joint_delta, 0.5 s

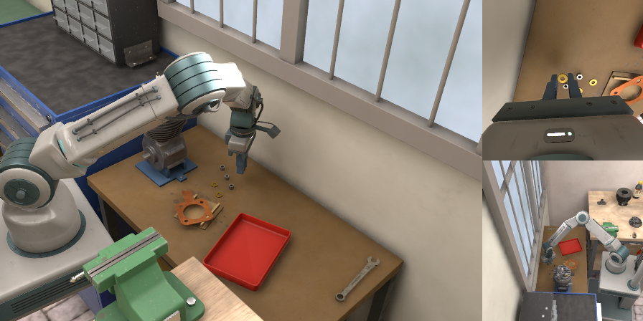R joints 30 58 50 97 -54 52 93, 599 32 53, 0 1 -100, -77 -63 0, 20. Torso joints 502. Base. Camera -38 -881 943, 45 65 -61, 83 -56 2

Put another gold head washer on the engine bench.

R478535462492475461540497 T501 B500500500
